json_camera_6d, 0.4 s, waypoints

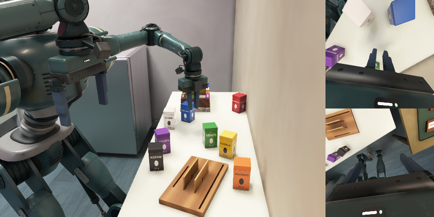R -166 1 607, 5 92 38, -45 37 -82, 110. L 124 -11 1154, 5 92 39, 92 -20 35, 18. Base. Camera 557, -5 -92 -39
{"right": {"position": [-0.166, 0.001, 0.607], "rotation": [0.893, 0.131, -0.431, -0.447, 0.365, -0.817], "gripper": 0.110}, "left": {"position": [0.124, -0.011, 1.154], "rotation": [-0.397, -0.341, 0.852, 0.917, -0.195, 0.349], "gripper": 0.018}, "base": [0.000, 0.000, 0.000]}

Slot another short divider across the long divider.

{"right": {"position": [-0.166, 0.001, 0.606], "rotation": [0.893, 0.131, -0.430, -0.447, 0.366, -0.816], "gripper": 0.110}, "left": {"position": [0.108, 0.056, 1.011], "rotation": [0.011, -0.387, 0.922, 0.999, -0.040, -0.029], "gripper": 0.018}, "base": [0.000, 0.000, 0.000]}
